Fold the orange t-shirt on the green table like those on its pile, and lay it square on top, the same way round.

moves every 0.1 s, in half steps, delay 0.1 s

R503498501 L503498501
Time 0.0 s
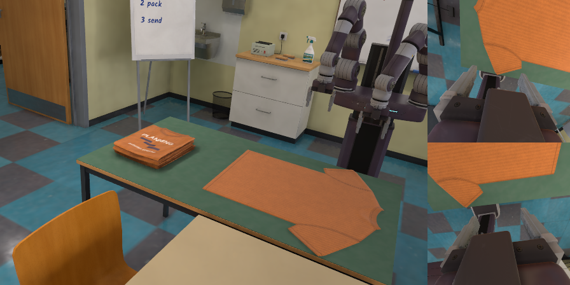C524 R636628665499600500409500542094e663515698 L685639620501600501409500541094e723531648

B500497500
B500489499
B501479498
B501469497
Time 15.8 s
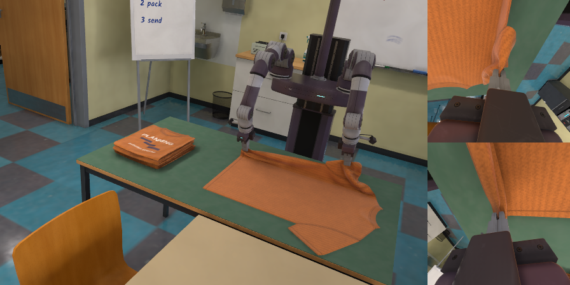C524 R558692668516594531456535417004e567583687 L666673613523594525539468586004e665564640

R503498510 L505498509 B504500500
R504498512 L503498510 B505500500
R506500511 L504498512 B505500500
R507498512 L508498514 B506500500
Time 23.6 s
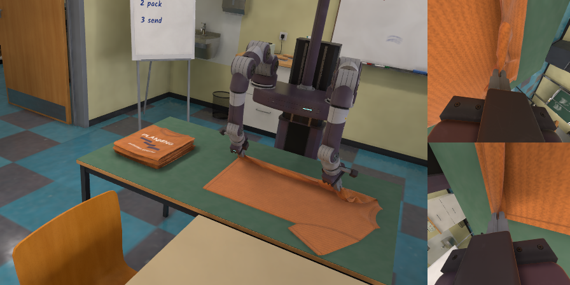C524 R553697657529579555463562430004e538583629 L649690582549580534562441551004e627578580

R498510496507500496500 L491532484505512497500
R499510498507500496500 L494528489505510497500
R497508499505500497500 L495526491504508498500
R497506499504500498500 L496520493504508498500
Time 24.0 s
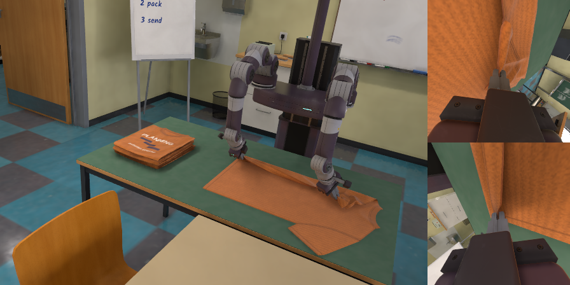C524 R552699656531575558465566433004e537587628 L648696579553578534564437544004e625586580

R500504500504500498500 L498514496
L500506500502504499500
hold
hold
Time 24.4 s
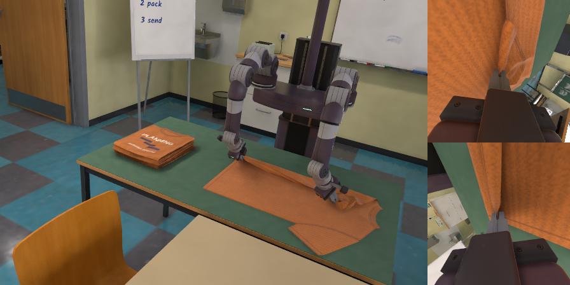C524 R552700656532573560466568435004e537589628 L647700577556576533565435539004e624591580

hold
R502496504500500500524 L504496503500500500524
R503494505 L506494503
R504492507 L507494505
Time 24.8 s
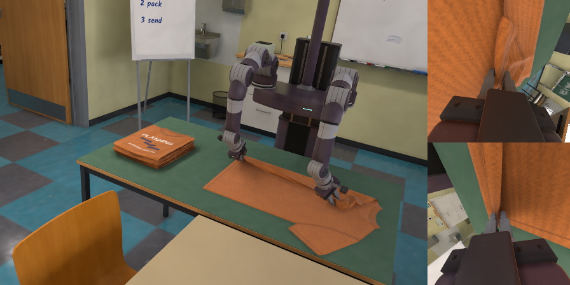C524 R552700656531573560466568435027e537588628 L648699578556576533565435539028e624590580

R505492509 L507494505
R503494510 L507492505
R501494506 L505492504498500501500
R496494493496500502500 L492494498497500504500
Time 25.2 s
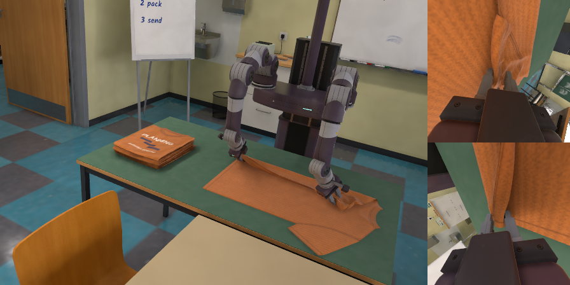C524 R553699658532573560466568435028e537587628 L649698578556576533565435539028e625589580

R489496479493500504500 L478496489496500509500
R485496472489500506500 L471494484494500510500
R483494468488500507500 L469492480494500510500
R485490467487500505500 L467490481493500513500
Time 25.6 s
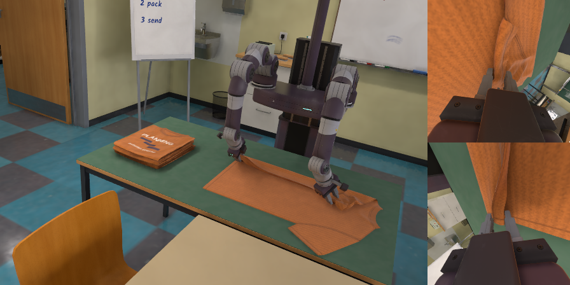C524 R550698653529578556464563431028e537585628 L644698576551580530569441541028e624586580

R485488467487500505500 L468486483491500514500
R484484470486500508500 L471482484491500514500
R485482472486500508500 L473480483491500514500
R487478475486500508500 L476478485491500514500
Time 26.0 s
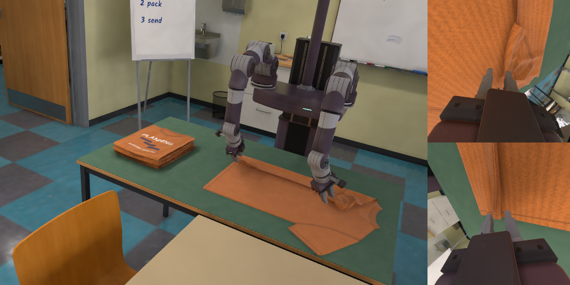C524 R546695645525585547461553425028e537579629 L637695571543587525575451545028e623581581

R489478479488500507500 L481478490493500513500
R491478484489500506500 L484478491494500510500
R493480488491500505500 L487480493496498509500
L494486497
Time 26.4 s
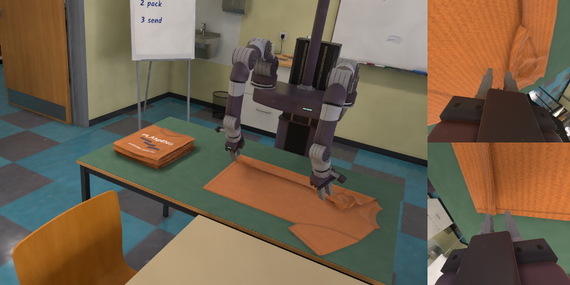C524 R544690641520590539458544420028e538570630 L632690568534592520579460547028e624573582

R500496500
hold
hold
R501498502496500502472 L499496503498494501538
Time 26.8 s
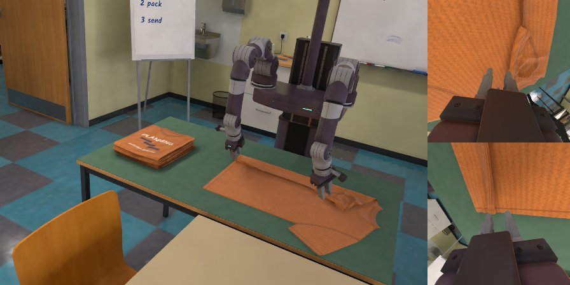C524 R544689640520590539458544420028e538569630 L632689568533592521579461548028e624572582

R501498502495500503500 L499494503494486501500
R501498502495500503500 L502492504494480501500
R502498504495500503500 L503492505494478501500
R502500504495500503500 L504494507494478501500
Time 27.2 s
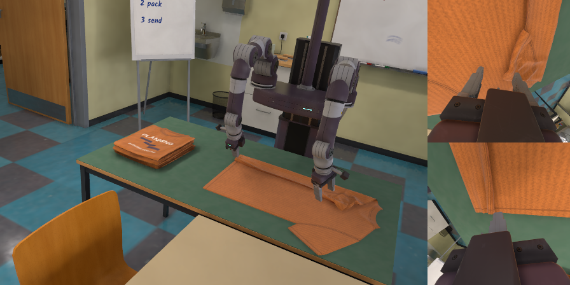C524 R544689640518592535457539419000e539568631 L632688569530593521572464560066e625570582

R503500505493500504500 L506494508494476501500
R504498507493500504500 L506494508494474501500
R505498509493500504500 L508494511494474501500
R506500511491500505500 L511494512492472502500
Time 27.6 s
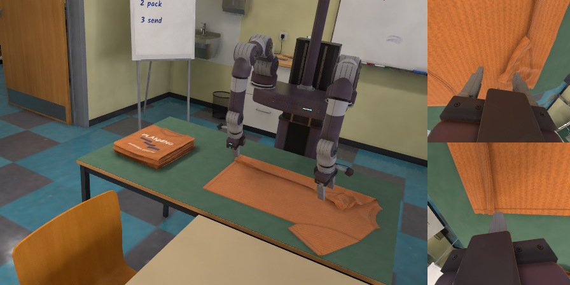C524 R544689641516594530456534417000e539566632 L633687570525594521559468574066e628568582

R506500511491500505500 L514494513492470502500
R507500512491500505500 L515496515492470502500
R509500513491500505500 L516498517492470502500
R510502515490500503500 L517500518492468502500
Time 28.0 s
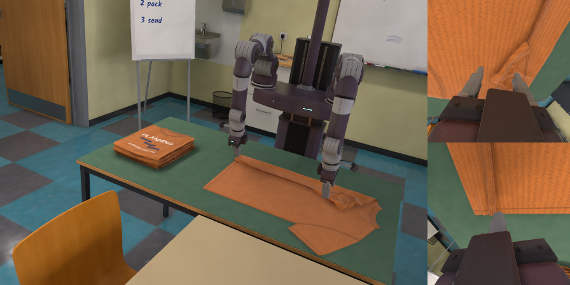C524 R546690644512596524455527415000e540565633 L637687573519596520541474588066e632565582

R509502518490500503500 L518500520492468502500
R509504518491500505500e510500515 L520502521492468502500e511496499
R511504517491500505500e507502510 L520502521492468502500e524494498
R512504518491500505500 L522504520490466503500
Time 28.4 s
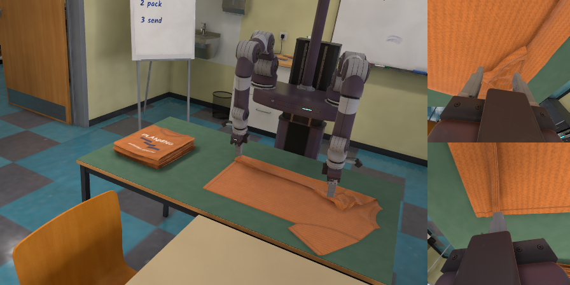C524 R548691647510598518454520413000e541565635 L640687577514597519521479596066e636564582

R510506519490500507500 L522506520490466503500
R511508521489500506500 L523506522492466502500
R511508521491500505500 L522508520492466502500
R510508519491500505500 L519510519491468500500
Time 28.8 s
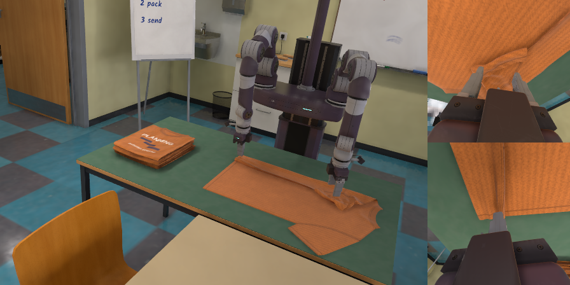C524 R550692650505599511454512412000e547566644 L645689581507599515495486599066e642563582

R509508518491500505500 L519512519491468500500
R508510519491500505500 L518512517492468502500
R509510516491500505500 L516512517492470502500
R509510513492500502500 L514512513491470500500
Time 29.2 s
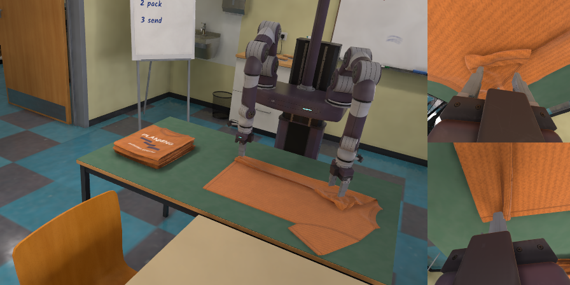C524 R552695654501600504453504412000e553568655 L649692585503600509471492595066e647565584

R509510513492500502500e493510483 L514514513491470500500
R507510512 L512514509492472502500
R511514508 L511514508494474501500
R506514508 L508516507494474501500
